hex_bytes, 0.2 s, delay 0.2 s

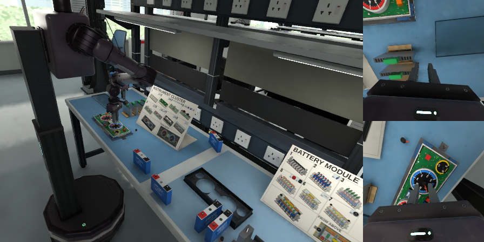R -373 684 1193, 0 100 0, -26 0 -97, 23. L -398 656 1508, 0 100 0, -52 0 85, 23. Base. Camera 764, 4 48 88, 100 -9 0

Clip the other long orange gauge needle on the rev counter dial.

8117EB801800800800CAC7E580480F800800800CB89B2862805
